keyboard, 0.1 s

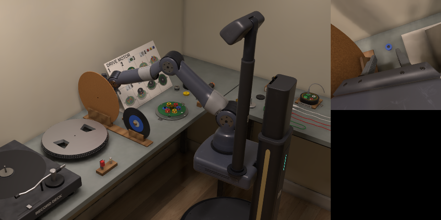R -350 1192 2068, -45 82 36, 62 -1 78, 57. Base. Camera 1261, 0 51 86, 100 0 0

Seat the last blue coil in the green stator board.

> a4 f7 w4 x1
